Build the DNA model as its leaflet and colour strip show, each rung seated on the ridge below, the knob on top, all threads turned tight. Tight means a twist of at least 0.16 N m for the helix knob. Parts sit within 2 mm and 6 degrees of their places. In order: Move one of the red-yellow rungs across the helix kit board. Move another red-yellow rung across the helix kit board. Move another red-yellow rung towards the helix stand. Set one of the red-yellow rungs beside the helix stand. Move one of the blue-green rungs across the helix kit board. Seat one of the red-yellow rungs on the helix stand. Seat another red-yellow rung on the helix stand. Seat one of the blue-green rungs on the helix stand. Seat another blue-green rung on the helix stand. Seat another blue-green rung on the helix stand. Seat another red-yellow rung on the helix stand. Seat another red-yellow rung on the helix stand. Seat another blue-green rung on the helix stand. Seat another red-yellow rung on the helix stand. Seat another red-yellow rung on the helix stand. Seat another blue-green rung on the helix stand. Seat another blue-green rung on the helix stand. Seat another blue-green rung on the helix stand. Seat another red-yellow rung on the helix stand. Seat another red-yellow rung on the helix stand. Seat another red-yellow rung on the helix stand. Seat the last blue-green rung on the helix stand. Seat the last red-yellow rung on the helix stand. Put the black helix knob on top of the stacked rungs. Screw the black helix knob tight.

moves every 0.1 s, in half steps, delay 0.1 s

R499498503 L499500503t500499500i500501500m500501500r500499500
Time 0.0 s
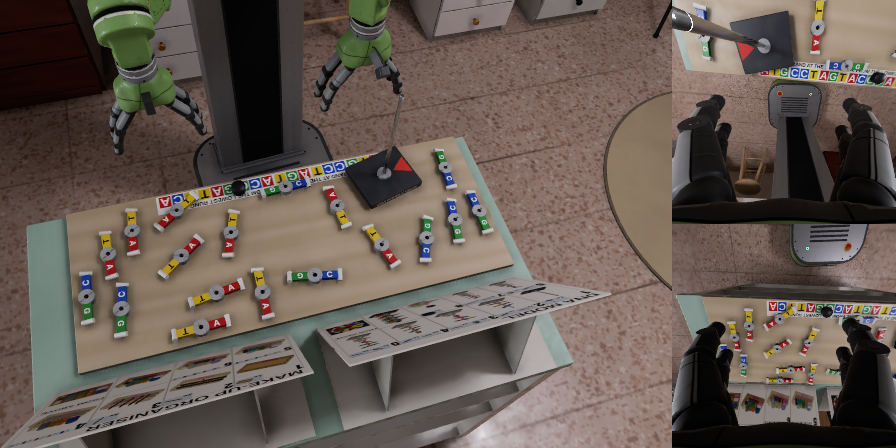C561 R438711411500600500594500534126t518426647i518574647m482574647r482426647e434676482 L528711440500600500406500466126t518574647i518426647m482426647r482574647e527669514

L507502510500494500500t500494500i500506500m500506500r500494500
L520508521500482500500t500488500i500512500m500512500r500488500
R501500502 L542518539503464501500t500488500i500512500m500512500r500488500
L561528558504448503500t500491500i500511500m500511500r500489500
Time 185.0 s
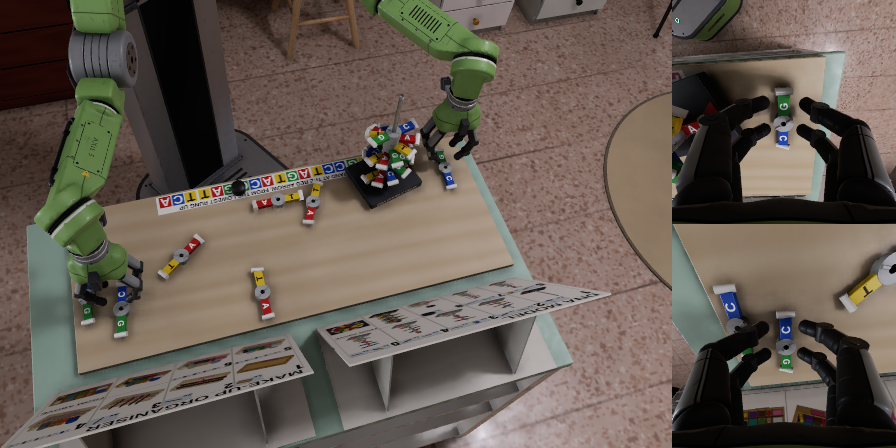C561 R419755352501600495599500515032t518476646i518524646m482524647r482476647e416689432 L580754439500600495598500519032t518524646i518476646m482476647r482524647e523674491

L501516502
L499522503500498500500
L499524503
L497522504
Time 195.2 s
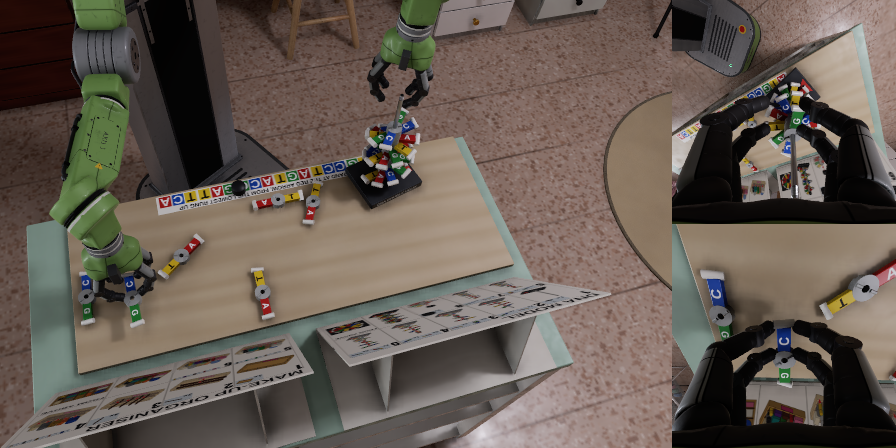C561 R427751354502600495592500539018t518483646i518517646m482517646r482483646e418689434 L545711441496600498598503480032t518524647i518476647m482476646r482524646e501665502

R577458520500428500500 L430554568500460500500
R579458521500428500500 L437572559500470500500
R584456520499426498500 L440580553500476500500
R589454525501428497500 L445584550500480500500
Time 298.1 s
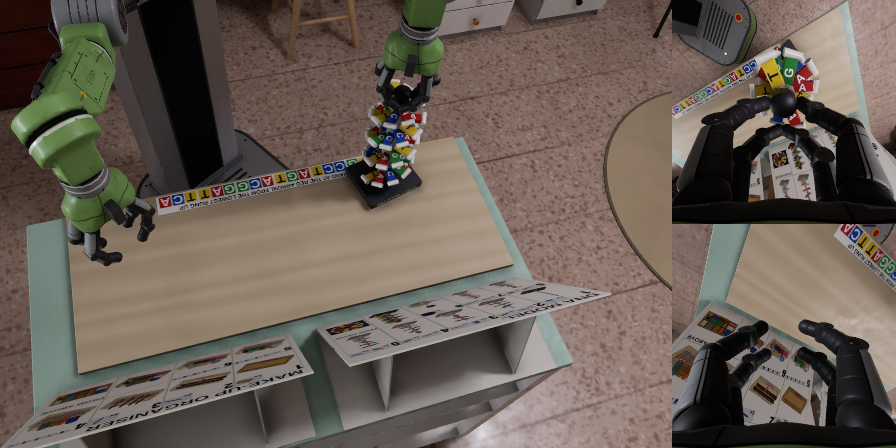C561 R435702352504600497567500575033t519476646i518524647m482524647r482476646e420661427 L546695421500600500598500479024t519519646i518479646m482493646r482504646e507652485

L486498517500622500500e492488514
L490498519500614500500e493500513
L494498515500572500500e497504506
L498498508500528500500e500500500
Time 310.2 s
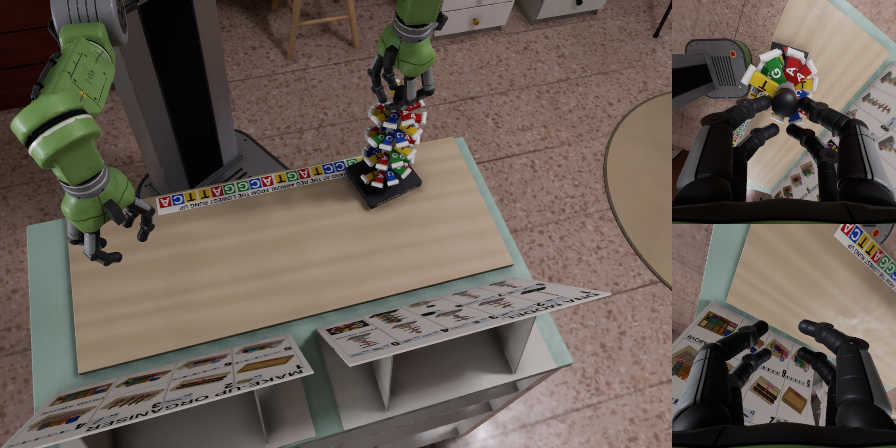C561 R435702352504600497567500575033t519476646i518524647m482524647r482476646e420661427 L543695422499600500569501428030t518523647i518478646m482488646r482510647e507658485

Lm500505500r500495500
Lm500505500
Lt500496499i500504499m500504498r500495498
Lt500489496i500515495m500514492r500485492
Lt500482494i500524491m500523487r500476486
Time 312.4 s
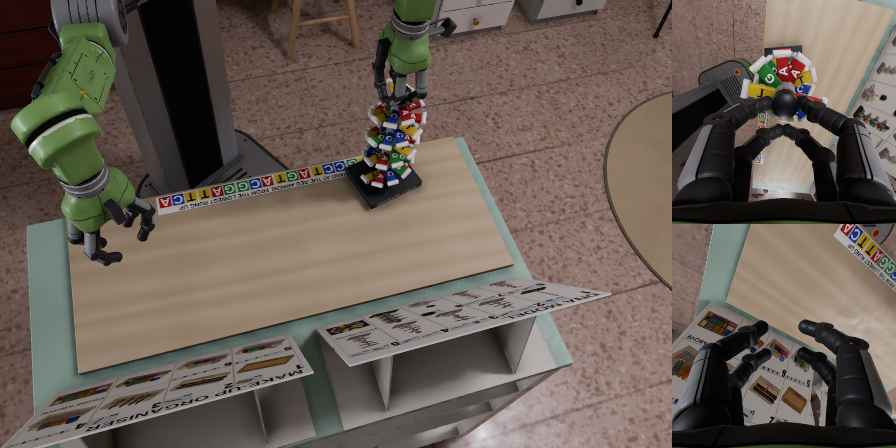C561 R435702352504600497567500575033t519476646i518524647m482524647r482476646e420661427 L542695424500600500541500409023t520521646i518481646m482494645r482504646e505656487

L497498506500526500500i501524490
L497498506500526500500i501524490
L499498507500526500500i501524490
L499496507498526501500i502524490
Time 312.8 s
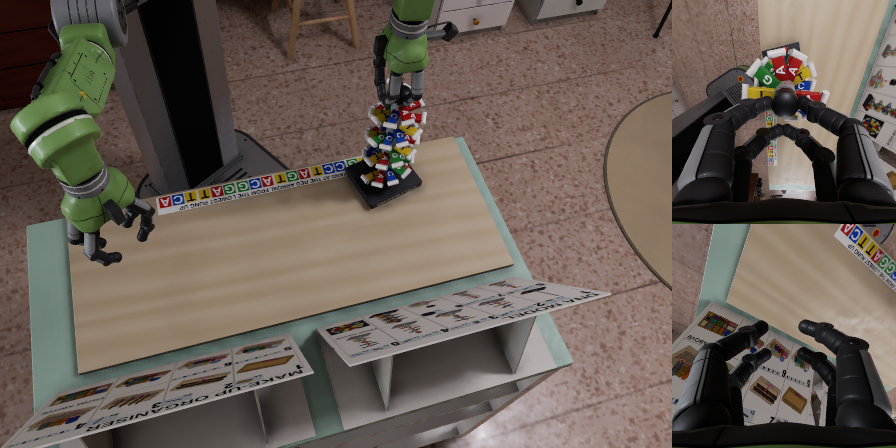C561 R435702352504600497567500575033t519476646i518524647m482524647r482476646e420661427 L542695424500600500526500403023t520520646i518481646m482494645r482504646e505655488

L498496508498526501500i502524490
L497496506500524500500i502524490
L497496506499524498500i502523490
L497494506499524498500i502523490
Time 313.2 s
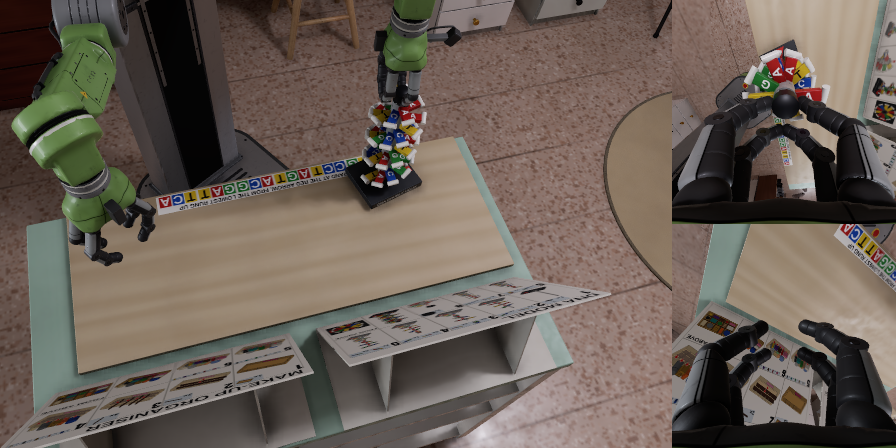C561 R435702352504600497567500575033t519476646i518524647m482524647r482476646e420661427 L542695425499600500509500400022t520520646i518482646m482494645r482504646e505654489

L497494506500520500500i502523490
L498496505500514500500i502523490
L500496504499510498500i502523490
L499498503500498500500i503523490
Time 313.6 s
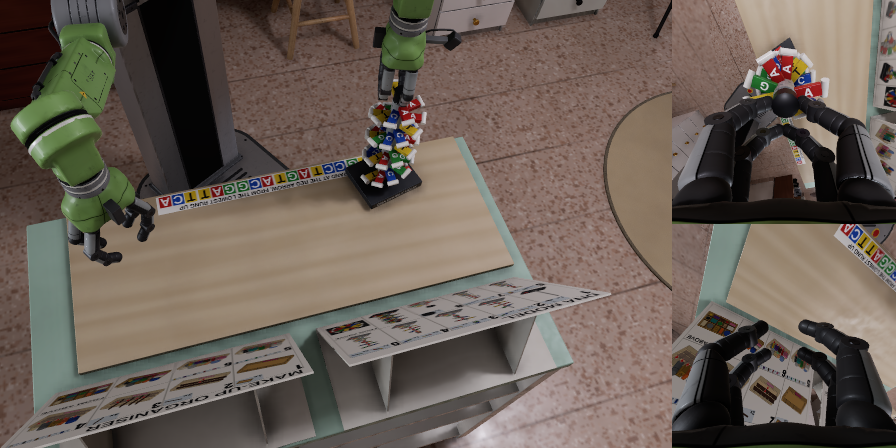C561 R435702352504600497567500575033t519476646i518524647m482524647r482476646e420661427 L542695426499600500496500400022t520520646i518481646m482494645r482504646e504653490

Li503523490
Li503523490
Li503523490
Li503523490
Li503523490
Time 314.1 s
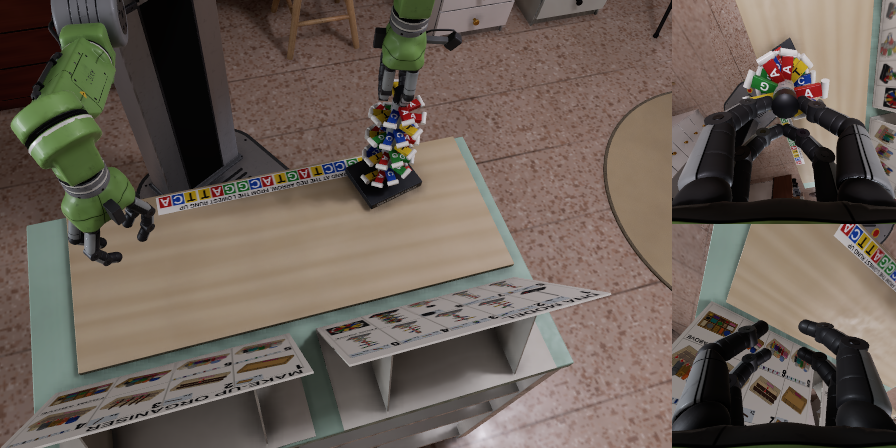C561 R435702352504600497567500575033t519476646i518524647m482524647r482476646e420661427 L542695426499600500497500400024t520521647i518481646m482493646r482505646e505653490

Li503523490
Lt499488496i502516494m500516492r500483491
Lt500497499i501504499m500504498r500496498
Lt500501500i500499500m500499500r500501500
Lt500501500i500499500m500499500r500501500
Lt500502500i500498500m500498500r500502500
Lt500502500i500498500m500498500r500502500
Lt499507500i500493500m500491500r500509500
Lt499511500i500489500m500481500r500519500
Lt499508500i500491500m500482500r500520500
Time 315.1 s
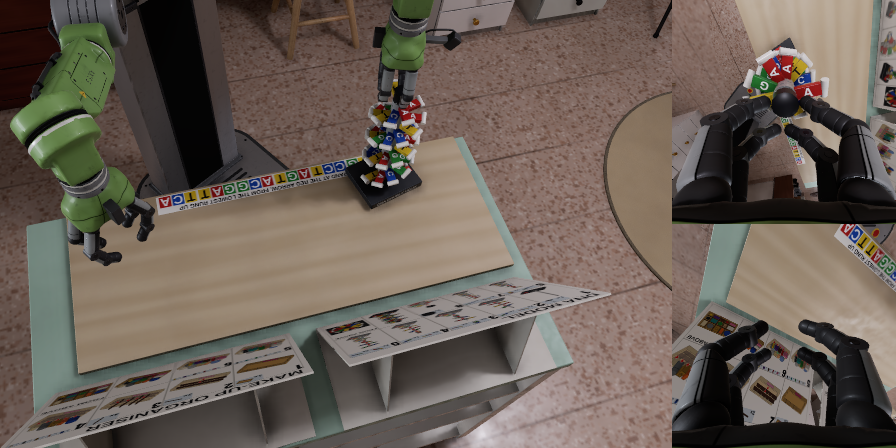C561 R435702352504600497567500575033t519476646i518524647m482524647r482476646e420661427 L542695426499600500497500400035t519526647i518476646m482488646r482511646e504653490

Lt499503500i500496500m500486500
Lt500498500i500501500r500508500
Lt500497500
L496498505
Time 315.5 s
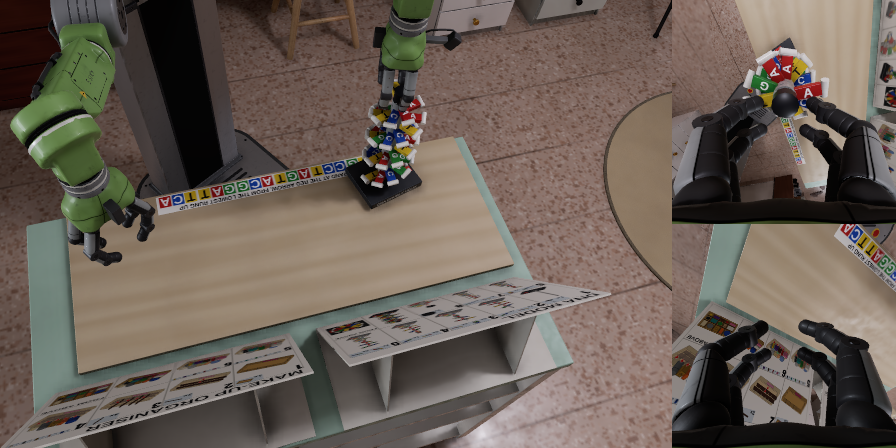C561 R435702352504600497567500575033t519476646i518524647m482524647r482476646e420662427 L542695426499600500497500400045t519531647i518470646m482471646r482528647e504653490

L482498505
L466496505
L450496504
L437494505
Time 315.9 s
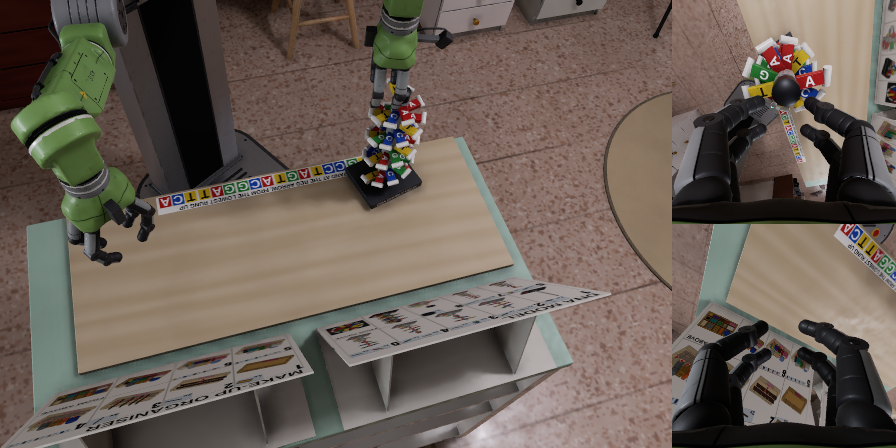C561 R435702352504600497567500575033t519476646i518524647m482524647r482476646e420661427 L537695426499600500497500400043t519530647i518471646m482471646r482529647e503654491

L420496504e469514514
L409498504
L406500503
L414498501
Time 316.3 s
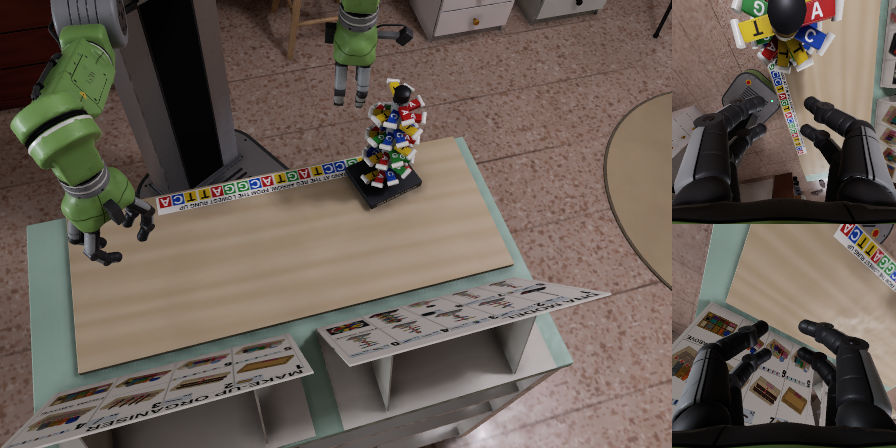C561 R435702352504600497567500575033t519476646i518524647m482524647r482476646e420662427 L520694426500600500497500400043t519530647i518471646m482471646r482529647e496656494

L436500500
L461500503
L483498502
L495498503
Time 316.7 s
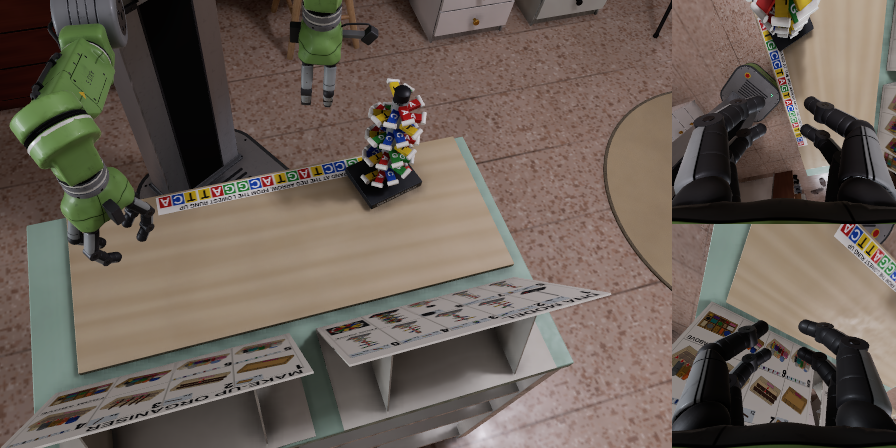C561 R434702352504600497567500575033t519476646i518524647m482524647r482476646e420662426 L508694426500600500497500400043t519530647i518471646m482471646r482529647e491657496

hold
hold
hold
hold
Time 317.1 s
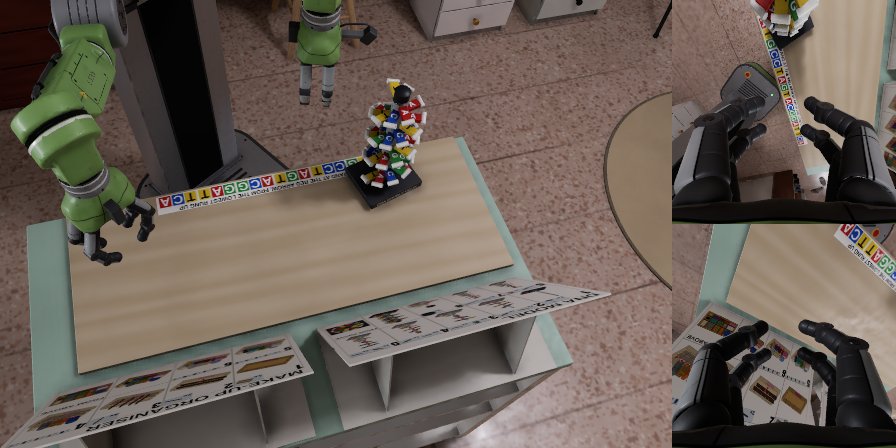C561 R435702352504600497567500575033t519476646i518524647m482524647r482476646e420662426 L508694425499600500497500400043t519530647i518471646m482471646r482529647e491657496

hold
hold
hold
hold
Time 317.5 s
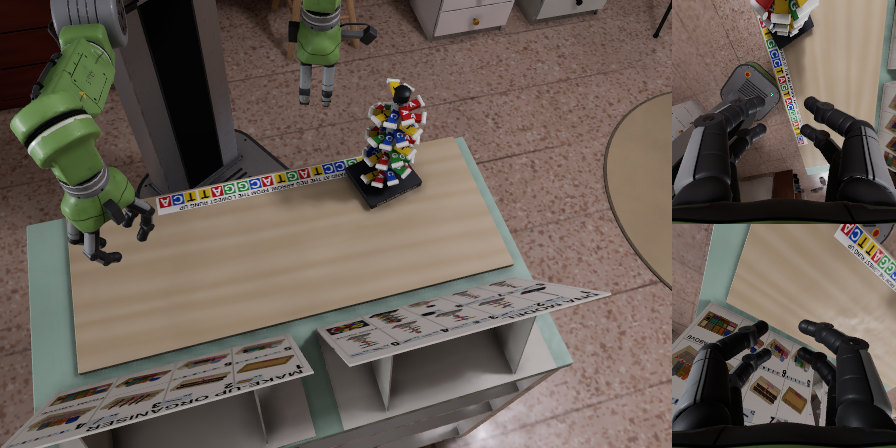C561 R435702352504600497567500575033t519476646i518524647m482524647r482476646e420662426 L508694426499600500497500400043t519530647i518471646m482471646r482529647e491657496

hold
hold
hold
hold
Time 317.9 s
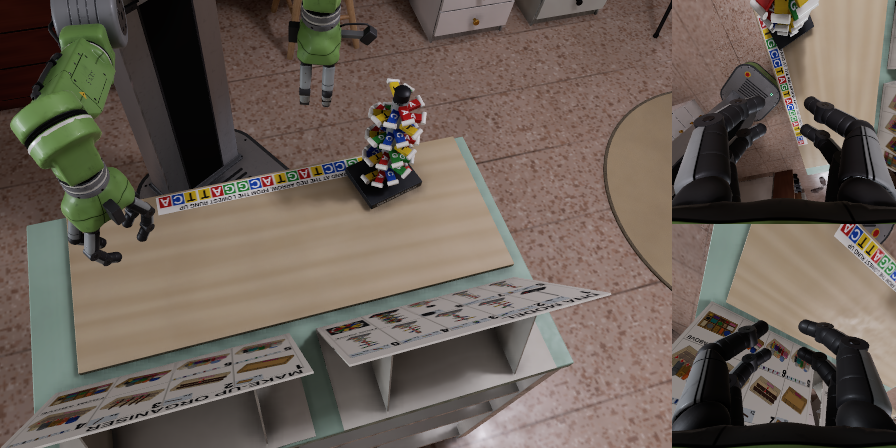C561 R435702352504600497567500575033t519476646i518524647m482524647r482476646e420662426 L508694425499600500497500400043t519530647i518471646m482471646r482529647e491657496

done
